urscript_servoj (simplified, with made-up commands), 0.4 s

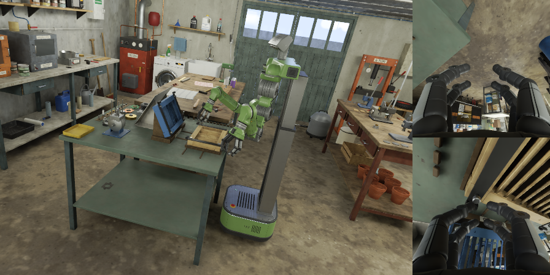R joints -25 -3 43 83 141 122 45, 531 32 101, 34 23 -91, -50 87 3, 20, tips 18 -18 146, 18 17 146, -18 12 145, -18 -12 145. L joints 75 -2 36 104 128 152 8, 241 619 159, 27 33 -90, -76 65 1, 40, tips 19 28 146, 18 -28 146, -18 -28 146, -18 28 146. Torso joints 684. Base. Camera 161 2053 833, 14 -91 -39, -97 -21 14
right: servoj([-0.4401, -0.0556, 0.7481, 1.4481, 2.4644, 2.1347, 0.7779])
right: rq_move(215)
right: set_thumb([0.018, -0.018, 0.146])
right: set_index([0.018, 0.017, 0.146])
right: set_middle([-0.018, 0.012, 0.145])
right: set_ring([-0.018, -0.012, 0.145])
left: servoj([1.3046, -0.0322, 0.6303, 1.8122, 2.2274, 2.6510, 0.1437])
left: rq_move(174)
left: set_thumb([0.019, 0.028, 0.146])
left: set_index([0.018, -0.028, 0.146])
left: set_middle([-0.018, -0.028, 0.146])
left: set_ring([-0.018, 0.028, 0.146])
set_torso([0.684])
set_base([0.000, 0.000, 0.0000])

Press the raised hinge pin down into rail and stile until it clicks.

right: servoj([-0.4681, -0.0546, 0.7136, 1.4503, 2.4801, 2.0883, 0.8278])
right: rq_move(216)
right: set_thumb([0.018, -0.017, 0.147])
right: set_index([0.018, 0.017, 0.147])
right: set_middle([-0.018, 0.018, 0.146])
right: set_ring([-0.018, -0.018, 0.146])
left: servoj([1.3014, -0.0304, 0.6285, 1.8115, 2.2266, 2.6491, 0.1466])
left: rq_move(175)
left: set_index([0.018, -0.027, 0.147])
left: set_middle([-0.018, -0.027, 0.147])
